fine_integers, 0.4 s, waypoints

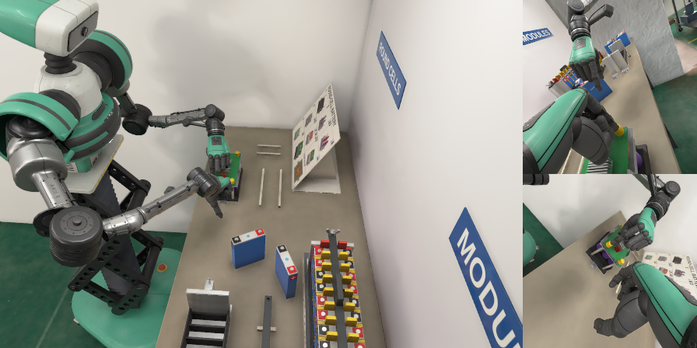R 428 -82 931, 25 3 -97, -12 99 0, 39, tips 15 9 124, 15 84 126, 6 44 74, -10 40 66, -22 39 60. L 380 82 913, 0 -34 -94, -25 91 -33, 0, tips 21 -44 80, 17 -48 124, 6 -44 74, -10 -41 66, -22 -39 60. Base. Camera 594 -916 1785, -4 76 -65, 100 6 1
42806,-8239,93143,-1677,28832,190,3938,1518,928,12438,1485,8370,12569,592,4361,7448,-1016,4036,6591,-2173,3862,5988,37950,8227,91251,3853,-30241,5353,0,2111,-4394,8033,1719,-4777,12447,595,-4362,7432,-968,-4063,6604,-2205,-3890,5989,0,0,0

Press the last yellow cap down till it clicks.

42802,-8242,93146,-1677,28831,190,3954,1514,940,12439,1488,8390,12570,590,4370,7448,-1023,4034,6541,-2145,3857,5988,37887,8442,90045,3864,-30242,5341,0,2071,-4462,8062,1683,-4712,12463,593,-4362,7424,-987,-3995,6669,-2176,-3911,5953,5,-2,0
